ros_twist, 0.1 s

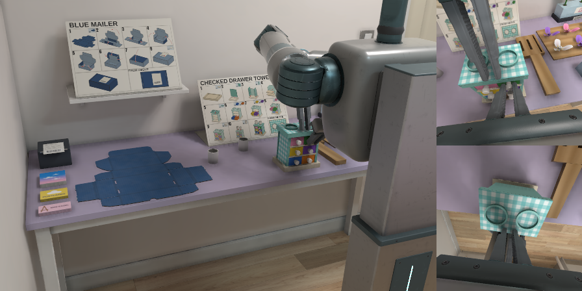R 479 -36 176, -34 0 -94, 0 -100 0, 14. L 459 -65 122, 70 -1 -72, -1 -100 0, 16. Base. Camera -884 783 762, 87 -30 -39, -32 -95 1

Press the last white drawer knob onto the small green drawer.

right_twist: {linear: {x: 0.010, y: 0.000, z: -0.003}, angular: {x: 0.00, y: 0.00, z: 0.00}}
right_gripper: {position: 0.014}
left_twist: {linear: {x: -0.017, y: -0.001, z: 0.005}, angular: {x: 0.00, y: 0.00, z: 0.00}}
left_gripper: {position: 0.000}
cmd_vel: {linear: {x: 0.000, y: 0.000}, angular: {z: 0.00}}
